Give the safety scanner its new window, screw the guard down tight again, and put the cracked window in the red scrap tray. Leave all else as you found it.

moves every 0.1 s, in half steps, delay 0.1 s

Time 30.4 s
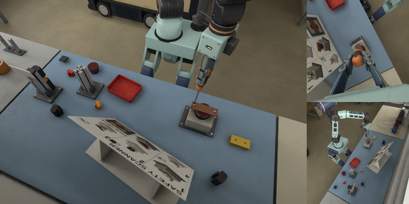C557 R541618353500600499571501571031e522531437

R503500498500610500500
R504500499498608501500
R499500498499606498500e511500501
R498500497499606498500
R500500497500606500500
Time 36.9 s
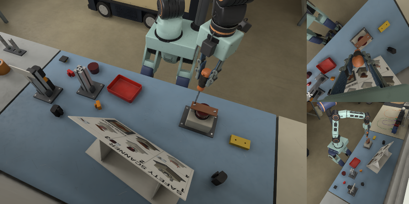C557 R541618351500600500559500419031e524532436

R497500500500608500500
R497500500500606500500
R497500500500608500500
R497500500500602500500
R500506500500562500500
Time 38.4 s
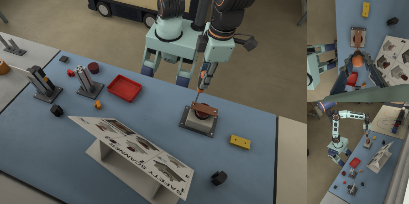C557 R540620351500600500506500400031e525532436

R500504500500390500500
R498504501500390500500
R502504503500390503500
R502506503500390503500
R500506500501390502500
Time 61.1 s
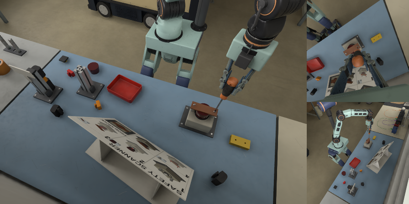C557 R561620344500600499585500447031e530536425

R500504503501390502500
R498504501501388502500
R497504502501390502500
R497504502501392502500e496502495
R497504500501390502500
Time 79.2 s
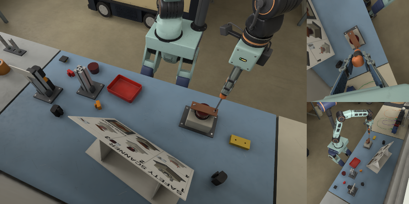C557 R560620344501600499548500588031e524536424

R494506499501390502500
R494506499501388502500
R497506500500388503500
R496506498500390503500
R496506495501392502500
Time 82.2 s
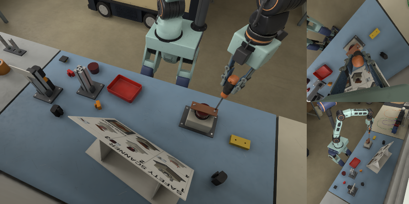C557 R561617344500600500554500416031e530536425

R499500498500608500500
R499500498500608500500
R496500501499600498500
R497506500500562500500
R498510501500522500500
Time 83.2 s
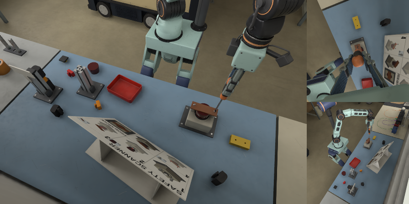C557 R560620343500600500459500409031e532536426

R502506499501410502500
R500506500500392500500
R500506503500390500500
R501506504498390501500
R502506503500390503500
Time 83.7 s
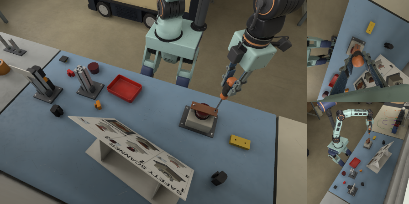C557 R560620344500600499539499408031e530536425

R500506500501390502500
R498506501501390502500
R500506503501390502500
R498506501501390502500
R498506501501392502500
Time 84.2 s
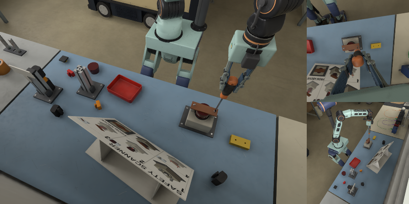C557 R561620344500600499599500485031e528536425

R498506501501390502500
R498506501501390502500
R496506501501390502500
R496506501501390502500e494500499
R497506502500390503500
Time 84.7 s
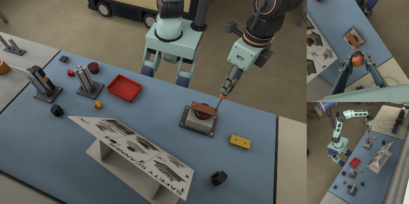C557 R560620344501600500565500576031e525536424

R498506501500390503500
R496506498501390502500
R496506498501390502500
R497506500500390503500
R499506498500390503500
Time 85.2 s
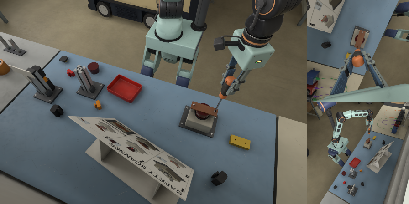C557 R560620344501600500469500595031e522536423

R496506495501390502500
R498506497501392502500
R496504498500396500500
R498494501498434501500
R497484500500484500500
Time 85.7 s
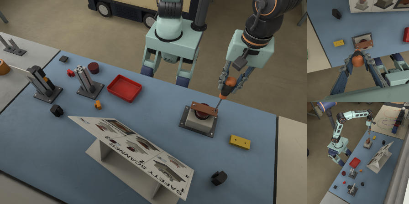C557 R560620344501600500404501530031e519537421

R500484500501542502500
R501492502500586500500
R501500502500606500500
R501498502500608500500
R503498500500610500500
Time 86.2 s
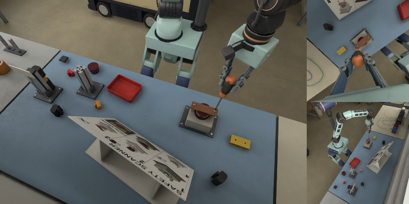C557 R559618344500600500438500579031e520537422

R501500502500610500500
R501500502500610500500
R503500500500610500500
R503500500500608500500
R501500502499610498500
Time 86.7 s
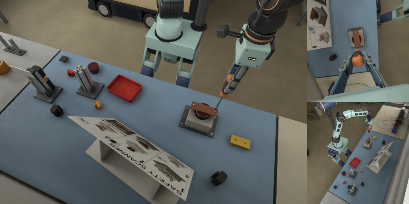C557 R560618344500600500536500593031e524536424

R501500502499610498500
R502498499500610500500
R503498498500610500500
R503500498500608500500
R500500497500610500500
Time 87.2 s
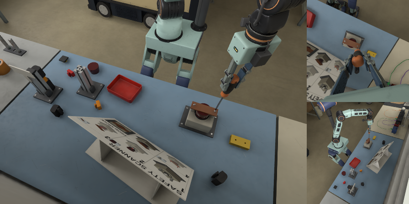C557 R561617344500600500599500517031e527536425

R497500500499604498500
R498506501499564498500
R501510502
R502514499500502500500
R500512500
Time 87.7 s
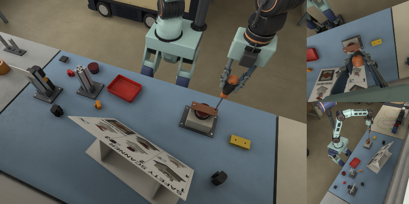C557 R561619344500600499591500459031e528536425

R498508501
hold
hold
hold
R500506500501458502500
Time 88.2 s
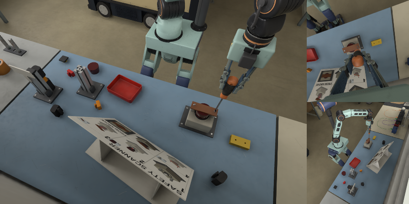C557 R561620344500600499591499459031e528536425

R500506500501414502500
R498506501501396502500
R497506502500394500500
R495506504500394500500
R497506500501394502500
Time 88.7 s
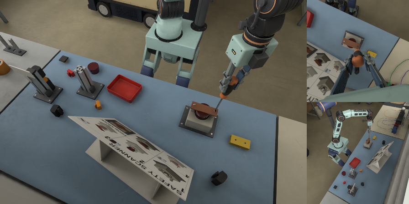C557 R561620344501600499593500536031e526536425

R497506500501394502500
R497506500501394502500
R498506501500396503500
R498506501500394503500
R496506498501394502500
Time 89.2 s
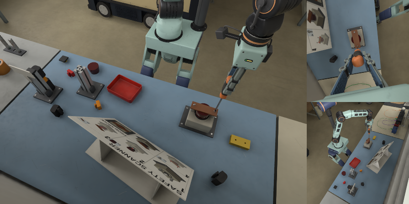C557 R560620345500600499523501597031e523536424

R496506498501394502500
R498506497501394502500
R498506497501394502500
R496506498500394500500
R498506497500394500500
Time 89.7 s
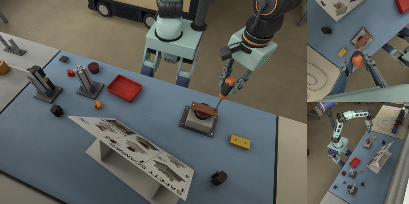C557 R560620344500600500431500573031e520537421

R500506500498394501500
R500506500498404501500
R499506498500438500500
R500506497501476502500
hold
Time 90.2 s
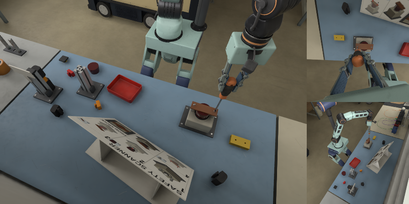C557 R560620344500600500400500506031e517538420

hold
Re505498506
Re516496510
R498506501500500500500e524494511
Re528494513
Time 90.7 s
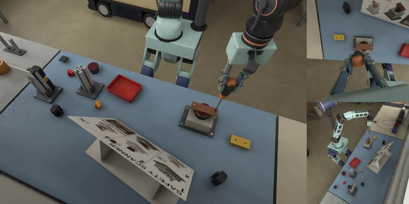C557 R560620344500600500400500505031e518538420

R500506500e530496512
Re529498511
Re527498509
Re526498510
Re525498509
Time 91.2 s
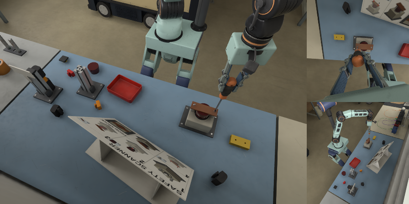C557 R560620344500600500400500505031e526536424

Re525498509
Re526500507
R500504500e526500507
R498488501e516498510
R497468502498502501500
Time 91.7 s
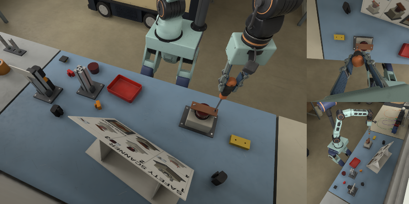C557 R560620344500600500400500505031e532536426

R485458510491508502500
R468466518483516501500
R460482527477522503500
R457494526475524504500
R460506527474524505500
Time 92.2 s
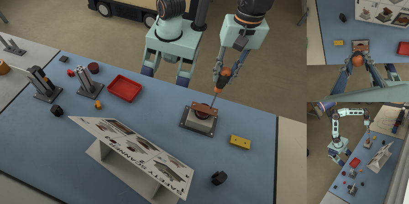C557 R553612348498599486402500518031e528532439

R463508524475526507500
R470512526475526510500
R468518528475524510500
R468524530475524510500
R471528531476526511500
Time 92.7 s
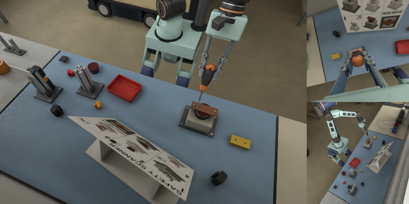C557 R543616355484592464408500540031e519529457

R500500500500500500500
hold
hold
hold
hold
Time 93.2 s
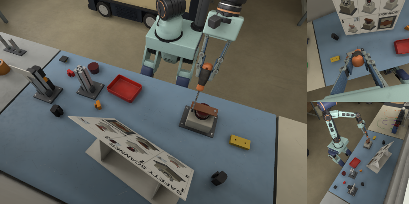C557 R542617356483591462409500542031e518529459

hold
R500500497
R498500494 B498500500
R495500491 B495500500
R494498489 B493500500
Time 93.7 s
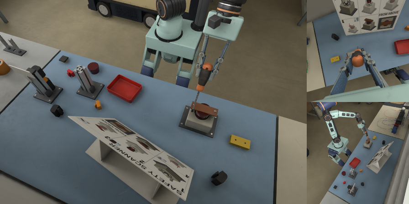C557 R542617356483591462409501542031e518529459

R493498485 B491501500
R491500479 B490501500
R490500477 B488500500
R489498476 B486500500
R487498474 B485501500
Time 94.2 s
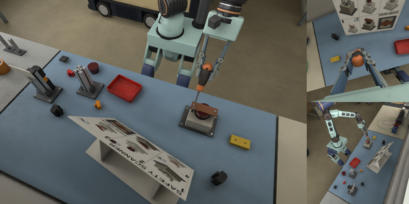C557 R542617356483591462409500542031e522529460

R489500473 B485501500
R488500469 B485501500
R488498471 B485500500
R486500473 B485500500
R487500474 B485501500
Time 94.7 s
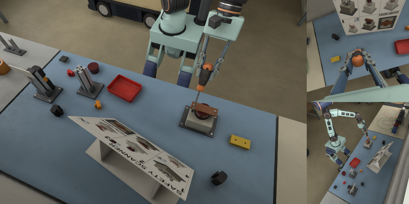C557 R542617355483591462409501542031e528529463

R489498476 B486501500
R491500476 B487501500
R490500480 B489500500
R491498482 B491500500
R494500487 B492500500
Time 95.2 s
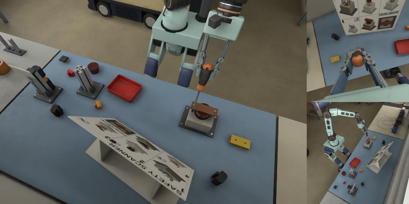C557 R542617356483591462409501542031e532530464

R497500490 B494500500
R498498494 B497500500
hold
hold
hold
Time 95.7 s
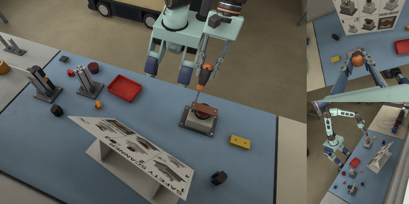C557 R542617356483591462409501542031e534530465

R500496500
R499480498
R496464498498502501500
R482462486495506504500
R463474476491510505500
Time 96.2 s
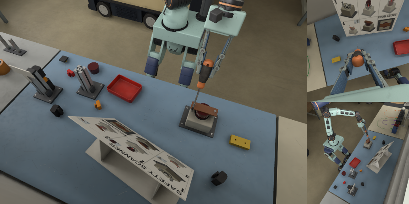C557 R541611355482590461410501543031e533530466

R449502477486514508500
R445524485483518511500
R457548513480522513500
R468568543478524514500
R476578560477524516500
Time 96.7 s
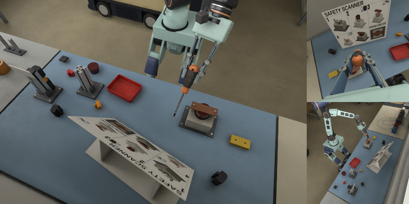C557 R528617353466582453418500558031e533530466

R480580562480524516500
R480584556482526516500
R481584550484526518500
R479584547484524518500
R479586544484524518500
